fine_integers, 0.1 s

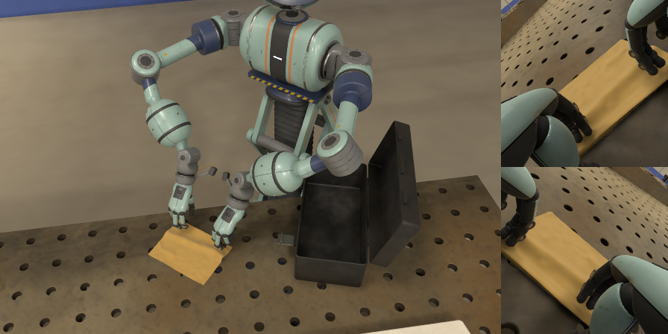R 561 -51 28, -8 -2 -100, 97 23 -8, 36, tips 15 22 124, 24 72 126, 6 72 126, -10 40 66. L 542 102 26, -9 0 -100, -100 3 9, 35, tips 15 -22 125, 23 -73 126, 6 -72 126, -10 -40 66. Camera 1162 731 1212, -54 -45 -71, -61 79 -4
56150,-5062,2800,-19168,-24246,982,3559,1488,2153,12407,2356,7204,12558,640,7219,12562,-1014,4017,6633,54153,10229,2603,21442,-22084,-1006,3536,1537,-2191,12458,2332,-7259,12555,602,-7196,12573,-966,-3995,6615

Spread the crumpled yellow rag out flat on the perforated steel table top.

56168,-5072,1698,-19178,-24234,968,3564,1510,2136,12473,2324,7167,12532,699,7163,12510,-1014,3978,6654,54116,10291,1503,21457,-22074,-979,3528,1530,-2235,12437,2329,-7262,12553,642,-7160,12524,-972,-4045,6579
